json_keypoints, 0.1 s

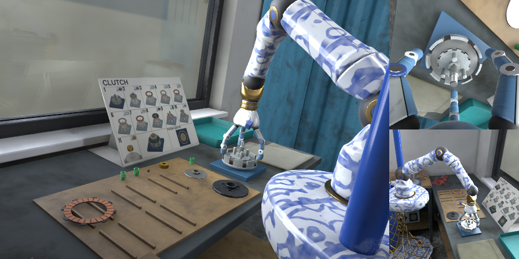R 596 -25 78, 1 -1 -100, 81 58 0, 129, tips 0 -73 146, 63 36 147, -62 36 147. Base. Camera -345 534 426, 90 -36 -27, -33 -93 13
{"arm": {"points": [595.2, -24.0, 198.3, 535.7, -68.0, 78.1, 656.7, 18.5, 78.5], "thumb": [0.0, -72.7, 146.2], "index": [62.8, 35.8, 146.5], "middle": [-62.4, 36.0, 146.5]}, "base": [0.0, 0.0, 0.000]}

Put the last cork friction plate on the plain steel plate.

{"arm": {"points": [594.1, -20.7, 222.0, 534.5, -64.9, 101.8, 655.8, 21.9, 102.3], "thumb": [0.0, -72.6, 146.2], "index": [62.8, 35.7, 146.4], "middle": [-62.4, 36.4, 146.4]}}
